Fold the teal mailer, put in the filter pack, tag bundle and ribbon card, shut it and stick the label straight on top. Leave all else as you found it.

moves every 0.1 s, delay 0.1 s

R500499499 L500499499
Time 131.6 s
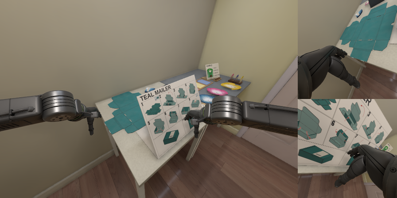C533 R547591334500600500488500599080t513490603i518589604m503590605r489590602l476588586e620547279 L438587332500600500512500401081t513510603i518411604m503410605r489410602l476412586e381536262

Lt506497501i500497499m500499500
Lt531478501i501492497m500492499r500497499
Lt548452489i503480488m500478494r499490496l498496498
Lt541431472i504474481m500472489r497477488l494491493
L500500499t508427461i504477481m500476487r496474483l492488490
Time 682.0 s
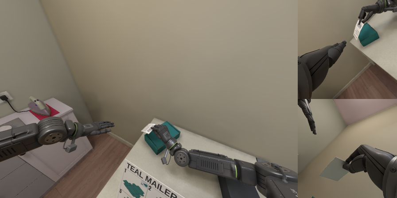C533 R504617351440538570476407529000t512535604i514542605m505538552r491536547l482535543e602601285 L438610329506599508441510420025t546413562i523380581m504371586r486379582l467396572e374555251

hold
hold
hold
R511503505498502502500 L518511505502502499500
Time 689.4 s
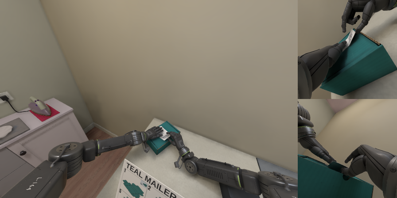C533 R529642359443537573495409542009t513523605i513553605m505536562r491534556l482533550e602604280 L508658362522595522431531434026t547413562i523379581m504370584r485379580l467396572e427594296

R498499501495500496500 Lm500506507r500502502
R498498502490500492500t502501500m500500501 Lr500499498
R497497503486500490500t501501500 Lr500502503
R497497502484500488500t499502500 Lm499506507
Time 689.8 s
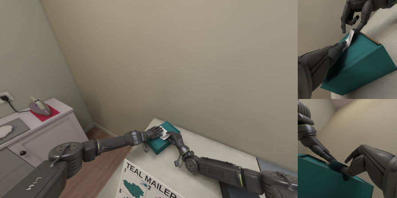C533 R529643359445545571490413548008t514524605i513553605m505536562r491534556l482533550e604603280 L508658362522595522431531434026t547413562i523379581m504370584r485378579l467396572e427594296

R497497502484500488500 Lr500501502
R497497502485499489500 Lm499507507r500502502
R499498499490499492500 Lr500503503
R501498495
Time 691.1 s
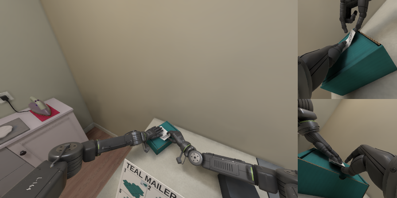C533 R530642358454567559477427565006t513526605i513553605m505536563r491534556l482533550e610596279 L508658362522595522431532434025t547413562i522380582m504371585r485378581l467396572e427594296

R503499494
R505499492 Lm499507507
R505499491 Li500500501m499506507r500502503
R505499491 Lm499507507
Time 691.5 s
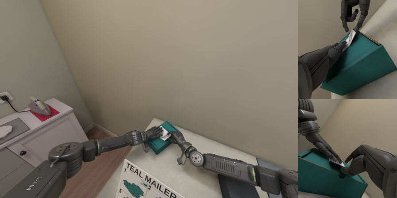C533 R531642356454567559477427565006t513526605i513553605m505536563r491534556l482533550e611595278 L508658362522595522431532435025t547413562i522380581m503371585r485378581l467396572e427594296

R505498492 Lm499506507
Lm500507507r501504504
R501499497 Li500501501m500506507r501504505
Lm500507507r500504504
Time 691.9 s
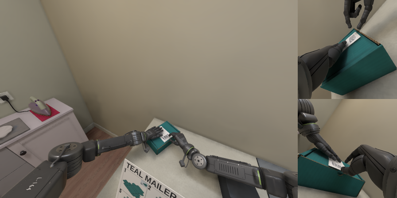C533 R533642354454567559477427565006t513526605i513553605m505536563r491534556l482533550e612594276 L508658362522595522431532435025t547413562i522379581m504370585r485378582l467396572e427594297

Lr500503503
Lm499508507r500504504
R502498499 L499501498m499507507r500502502
R513493496 L498493498m499508507
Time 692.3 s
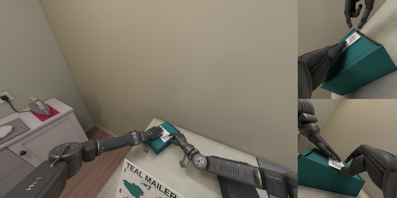C533 R533642354454567559477427565006t513526605i513553605m505536563r491534556l482533550e612594276 L508658362522595522431532435025t547413562i522380582m504371585r485378582l467396572e427594296

R527486493500501498500 L499485497
R539480497500501496500 L506483488m500507507e496490504
R545475505501502493500 L514487477i500499499m500505505r500499499
R547473512501502492500 L522493468m500498498r500498498
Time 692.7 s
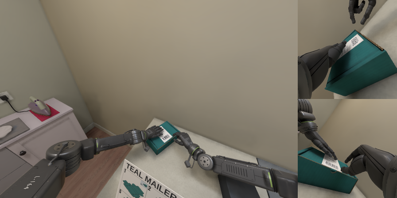C533 R543637352456568559476428565006t513526605i513553605m505536563r491534556l482533550e619585271 L509654360521595521431530434021t547413562i522380582m503378592r485380584l467396572e425592296

R545474514501502491500 L524498466m500494494
R531482510501502494500 L518505474
L509512485
R504497501 L502516495m500498498
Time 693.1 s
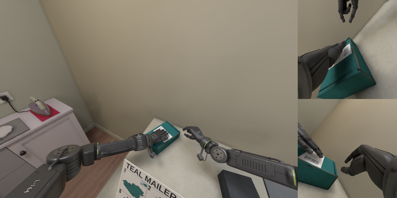C533 R556630357463571561471429565006t513526605i513553605m505536563r491534556l482533550e622578268 L515653351521596521431530434024t547413562i523379581m503374588r485378582l467396572e426597294

L499517498
L499512499
hold
Lm501501502r500501500
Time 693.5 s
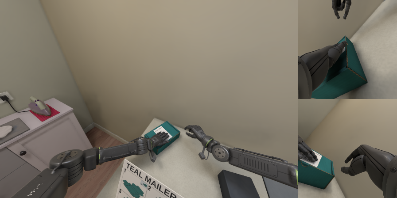C533 R557630358464571561471429565006t513526605i513553605m505536563r491534556l482533550e622578268 L516658350522595521431530434026t547413562i522379581m503370584r485377581l467396572e427601292

Lm501501502r500501501
Li500501501m501502503r500502503
Lr500502502
Li500502502r500503503
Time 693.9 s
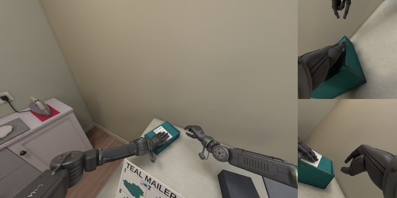C533 R557630358464571561471429565006t513526605i513553605m505536563r491534556l482533550e622578268 L516659350522595521431531434027t547413562i522378580m504369583r485376579l467396572e427602292

Lr501505505
Li500502502m501503503r501506506
R499499499t500498500i500503500 L499500499m501503503r500502502
R501497498t500492500i500508500 L499488499i500502502m501504504r500502501
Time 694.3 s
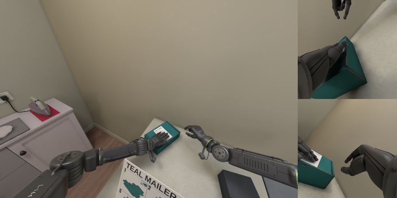C533 R557630358464571561471429565006t513526605i513553605m505536563r491534556l482533550e622578268 L516658351522595522431531434025t547413562i522380581m504370584r485379582l467396572e427602292

R503494497t500487500i500513500 L496474498m500504504r500501500
R504491496t500487500i500512500 L484463493498500502500i501500500r500501499
R504490495 L469459486497500503500i500499499m500499499r500498497e464467505
R504490494 L455460481496500504500i500498499m500497498r500497496e454462500
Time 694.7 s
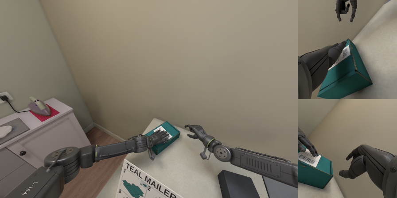C533 R558628357464571561471429565026t513513605i513566605m505536563r491534556l482533550e623576267 L514650349521596521431529434023t547413562i523381582m504374588r485382586l467396572e424598293

R504491494 L448461479495501504500
R505491495 L446462479495503505500
R505491496 L445463480495504506500
R505491496 L445463481494505506500
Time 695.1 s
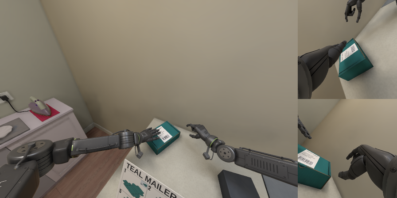C533 R560625355464571561471429565029t513510605i513568605m505536563r491534556l482533550e624574265 L497637342516597516429523434025t547413562i523379581m504371586r486381585l467396572e408585292

R505492495 L448465482494505506500
R503494496 L463474487
L480486492
hold
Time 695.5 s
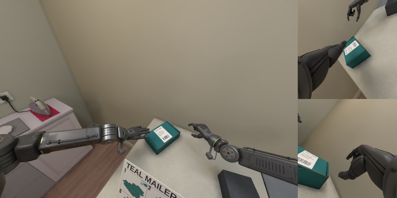C533 R562623355464571561471429565029t513510605i513568605m505536563r491534556l482533550e625571263 L482627337511599510425515436025t547413562i522379582m504371586r486381585l467396572e394570286

hold
hold
hold
hold
hold
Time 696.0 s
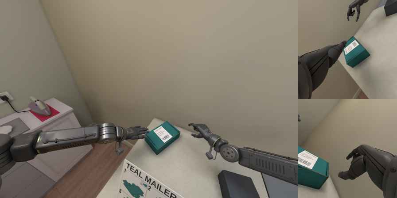C533 R562623354464571561471429565029t513510605i513568605m505536563r491534556l482533550e625571263 L481626336511599509424514436025t547413562i522379582m504371586r486381585l467396572e393569285

hold
hold
R500499499
hold
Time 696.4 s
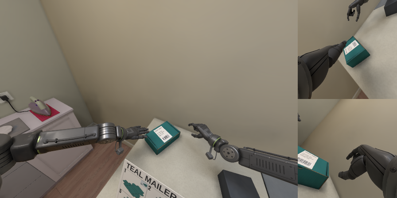C533 R562623354464571561471429565029t513510605i513568605m505536563r491534556l482533550e625571263 L481626336511599509424514436025t547413562i522379582m504371586r486381585l467396572e393569285

hold
hold
hold
hold
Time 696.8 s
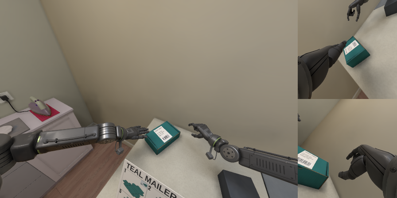C533 R562623354464571561471429565029t513510605i513568605m505536563r491534556l482533550e625571263 L481626336511599509424514436025t547413562i522379582m504371586r486381585l467396572e393569285

done
